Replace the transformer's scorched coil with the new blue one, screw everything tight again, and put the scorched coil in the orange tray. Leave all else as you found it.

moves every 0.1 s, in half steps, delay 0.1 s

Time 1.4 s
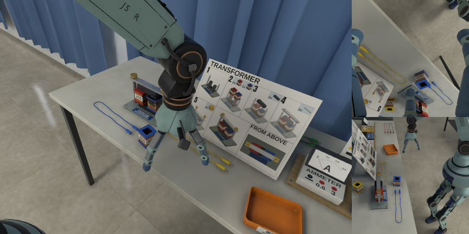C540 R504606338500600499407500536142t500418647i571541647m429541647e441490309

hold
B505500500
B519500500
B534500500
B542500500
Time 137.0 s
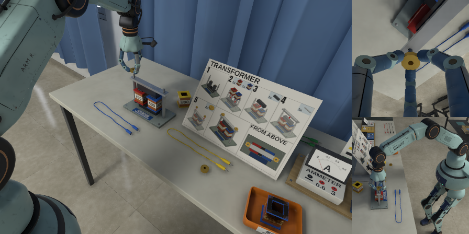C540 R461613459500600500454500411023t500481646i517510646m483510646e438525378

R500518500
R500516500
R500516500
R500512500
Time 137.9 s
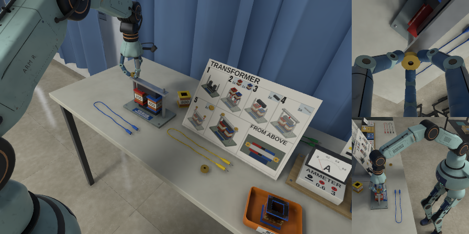C540 R461618459500600500454500411023t500481646i517510646m483510646e438528379

R500500500500576500500
R500500500500598500500
R500500500498608501500t500515493m518489490
R500500500499610503500
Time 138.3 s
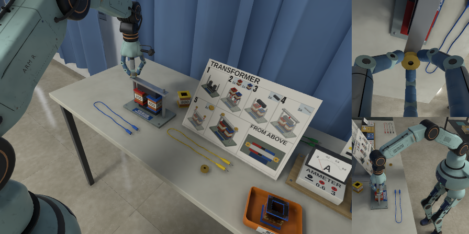C540 R461618459500600500415501448023t500481646i518510646m483510646e438527379

R500500500501612502500
R500500500500610500500
R500500500498610501500
R500500500498610501500
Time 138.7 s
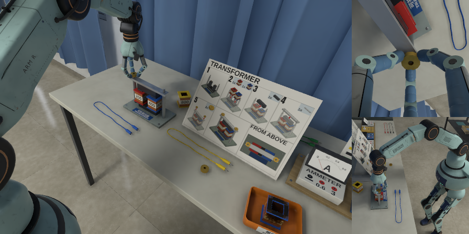C540 R461618459500600500404500527023t500481646i518510646m483510646e438527379

R500500500500610500500
R500500500500610500500
R500500500501610502500
R500500500501610502500
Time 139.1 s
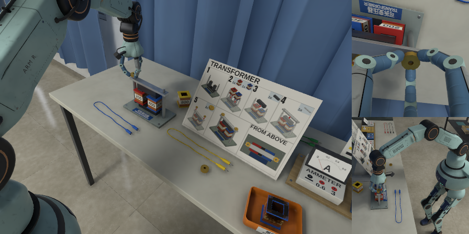C540 R461618459500600500456500590023t500481646i518510646m483510646e438528379

R500500500500610500500
R500500500500612500500
R500500500501610502500
R501500502501610502500
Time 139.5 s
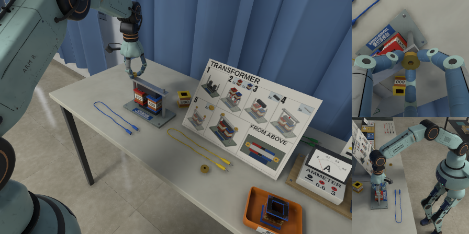C540 R461618459500600500546500589023t500481646i518510646m483510646e438527379

R501500502498610501500
R500500500498610501500
R500500500500610500500
R500500500500610500500
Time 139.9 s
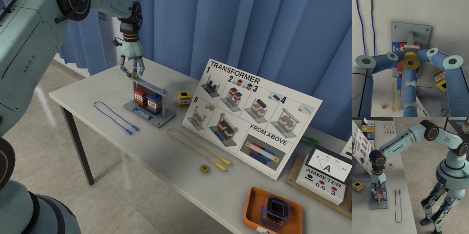C540 R461618459500600500593500536023t500481646i518510646m483510646e438528379

R501500502500610500500
R501500502500610500500
R500500500500612500500
R500500500500612500500
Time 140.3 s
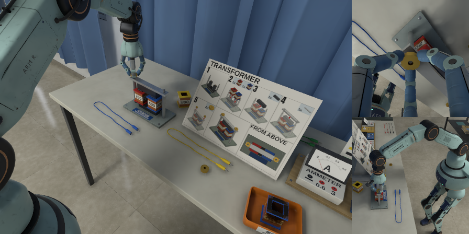C540 R460618459500600500590500456023t500481646i517510646m483510646e438528379

R502500499500610500500
R502500499500606500500
R502500499500592500500
R502500499500570500500
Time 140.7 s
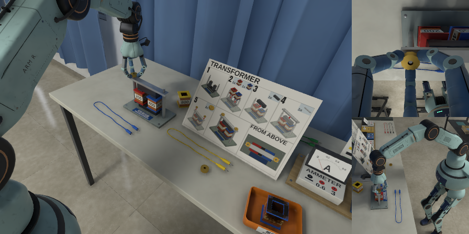C540 R460619459500600500528500404023t500481646i517510646m483510646e438527379

R500500500500540500500
hold
hold
hold
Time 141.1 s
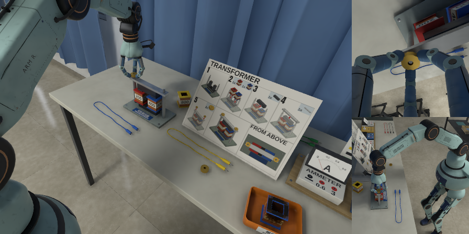C540 R460619459500600500494500400023t500481646i517510646m483510646e438527379

R502500499500494500500t500508497i490495496m509494496
R502500499500482500500t500499500i499500500m501500500
R502500499500454500500t500498500i502501500m499501500
R500500500500424500500t500496500i504501500m497503500
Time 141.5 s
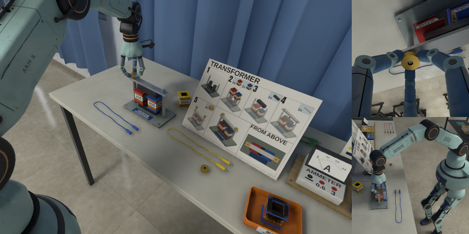C540 R461618459500600500501500400025t500480646i517511646m482509646e438527379

R500500500500402500500t500493500i508503500m494505500
R500500500500390500500t500492500m493505500
R500500500500388500500t500495500m495503500
R500500500502386499500m498501500
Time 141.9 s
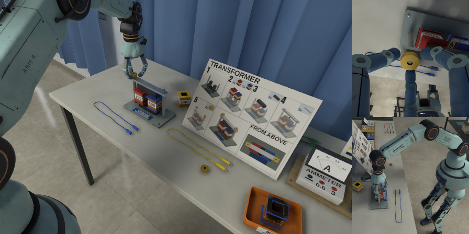C540 R461618459500600500564500423039t500472646i524513646m476514646e438527379

R500500500502384499500
R500500500500386500500
R500500500499386498500
R500500500500386500500
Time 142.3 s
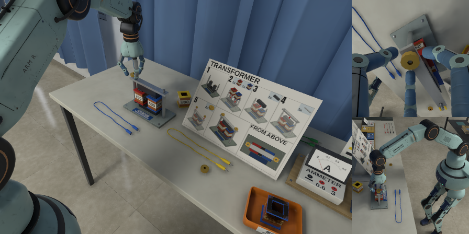C540 R461618458500600500600500498043t500470646i526514647m474515646e438527379

R498498501500386500500
R500500500502386499500
R500500500502386499500
R500500500500386500500
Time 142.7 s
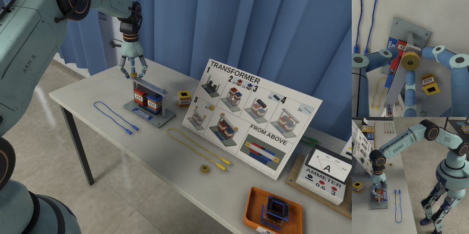C540 R461618459500600500567500574043t500470646i526514647m474515646e438527379

R500500500499386498500
R500500500499384498500
R500498500500388500500
R500498500500386500500
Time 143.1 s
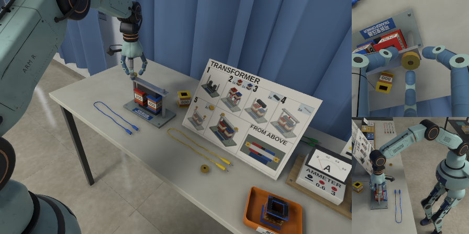C540 R461618459500600500487500599043t500470646i526514647m474515646e438527379

R500500500502386499500
R500500500502386499500
R500500500499386498500
R500500500499386498500
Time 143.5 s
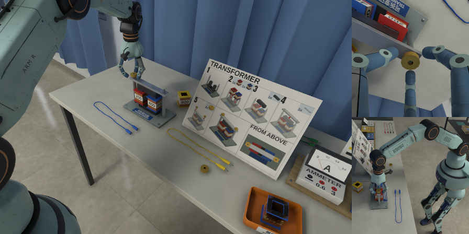C540 R461618459500600500417500555043t500470646i526514647m474515646e438527379

R500500500500386500500
R500498500500386500500
R500498500502384499500
R500500500502388499500
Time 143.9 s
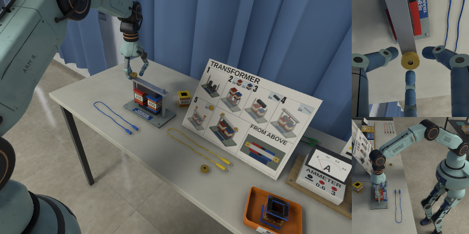C540 R461618459500600500404500473043t500470646i526514647m474515646e438527379

R500500500500406500500
R500500500500430500500
R500500500500460500500
hold
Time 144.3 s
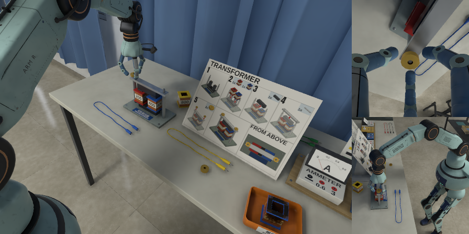C540 R461618459500600500447500415043t500470646i526514647m474515646e438527379

hold
hold
R500500500500504500500t500511500i490495500m510494500
R500500500500508500500
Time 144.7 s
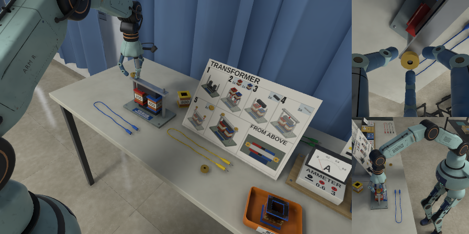C540 R461618459500600500449500414043t500470646i526514647m474515646e438527379

R500500500500516500500t500502499i497499499m502499499
R500500500500526500500t500506497i491495496m508495496
R500500500500550500500t500512494i485491492m515491492
R500500500500576500500t500511496i486492494m514492494
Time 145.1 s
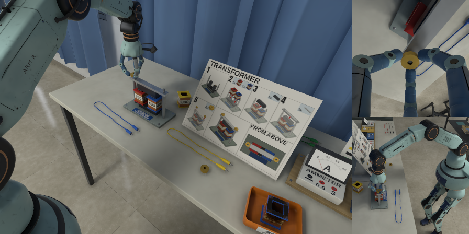C540 R461618459500600500436500423026t500479645i518510646m482511645e438527379

R500498500500596500500m512492494
R500498500500606500500t500511496i486493493m514491493
R500500500500612500500t500513495i483492491m516490491
R501500502500612500500t500514494i482490490m518488490
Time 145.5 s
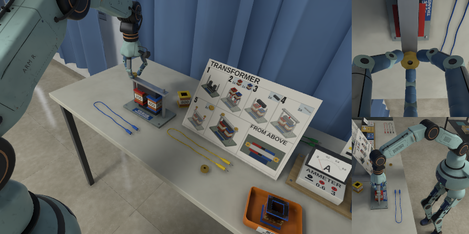C540 R461618458500600500403500476024t500479646i517509646m483511646e438527379

R500500500498614501500
R500500500499612503500
R500500500501612502500
R500498500500614500500
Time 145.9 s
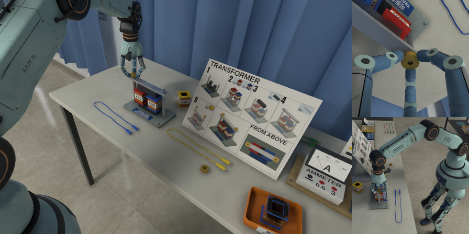C540 R461618459500600500418500557024t500480646i517510646m483510645e438527379

R500500500500614500500
R500500500500612500500
R500500500499612503500
R500500500499614503500
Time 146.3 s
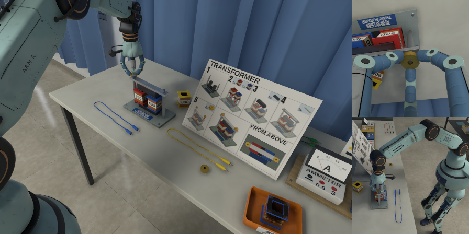C540 R460618459501600500488500599024t500480646i517510646m483510645e438527379

R500500500500614500500
R500500500500614500500
R500498500500612500500
R500500500500614500500
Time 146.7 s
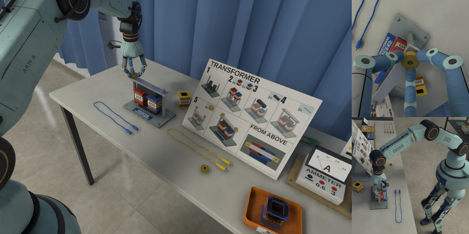C540 R461618459500600500567500574024t500480646i517510646m483510645e438527379

R500500500501614502500
R500498500501614502500
R500500500500614500500
R500500500500614500500i481491489m517490490
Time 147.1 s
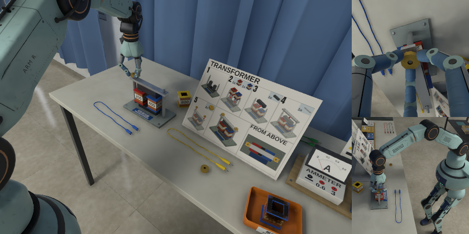C540 R461618459500600500599500488024t500480646i517510646m483510645e438527379

R500498500500614500500
R500500500500612500500
R500500500500614500500
R500498500501610502500
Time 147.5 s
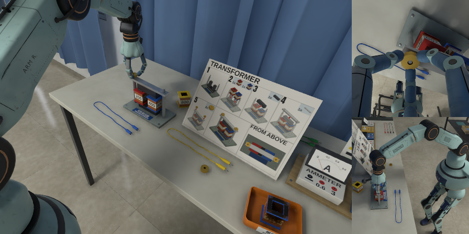C540 R461618459500600500564500423024t500480646i517510645m483510645e438527379

R500500500501594502500
R500500500500572500500
R498498501498540501500
R498498501498514501500t500511495i485491492m515491492
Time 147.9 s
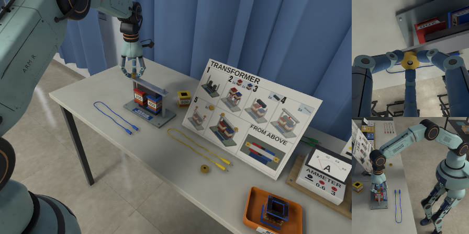C540 R461618459500600500500500400024t500480646i516510645m482510645e438527379

Rt500510495i487493493m513493493
Rt500511495i485491492m515491492
R500500500500498500500t500507497i491495496m509495496
R500500500500492500500t500502499i497498499m503498499
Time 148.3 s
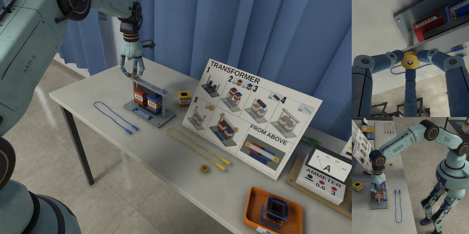C540 R461618459500600500494500400024t500480646i517510646m483510646e438528379

R500500500500482500500t500499500i501500500m499500500
R500500500502454499500t500497500i503501500m498502500
R500500500502424499500t500495500i504502500m496503500
R500500500500402500500t500493500i507503500m494504500
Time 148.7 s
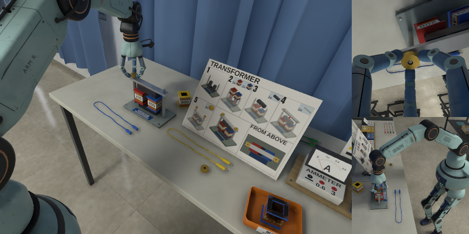C540 R461618459500600500512500401028t500478646i518511646m481511646e438527379

R500500500499390498500
R500500500502386499500t500497501
R500500500500386500500
R500500500500386500500
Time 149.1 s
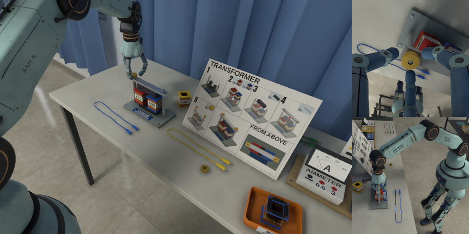C540 R461618459500600500579500438041t500471646i525514646m475514646e438527379

R500500500500386500500t500499500
R500500500502386499500
R500500500502386499500m500500501
R500500500500386500500
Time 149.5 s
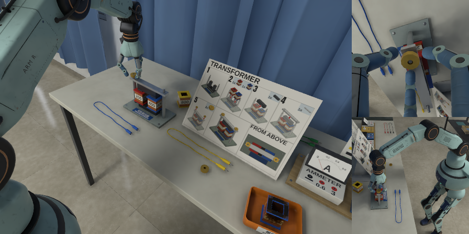C540 R461618459500600500598500519042t500470647i525514646m475515646e438527379

R500500500499384498500
R500500500499386498500
R500498500500388500500
R500500500500386500500
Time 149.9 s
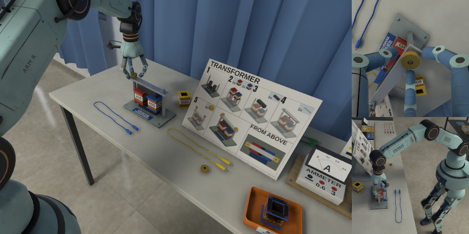C540 R461618459500600500550500587043t500470647i525514646m475515647e438527379

R500500500500386500500
R500500500500386500500
R500500500502386499500
R500500500502388499500
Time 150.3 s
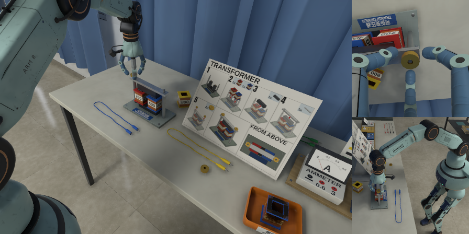C540 R461618459500600500456500590043t500470647i525514646m475515647e438527379

R500500500500386500500
R500500500499384498500
R500500500501388497500
R500500500502388499500
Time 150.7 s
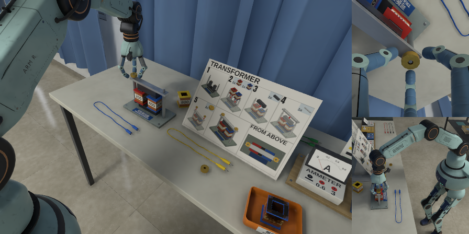C540 R461618459500600500406500535043t500470647i525514646m475515647e438527379

R500500500500386500500
R500500500499384498500
R500500500500388500500
R500500500500408500500
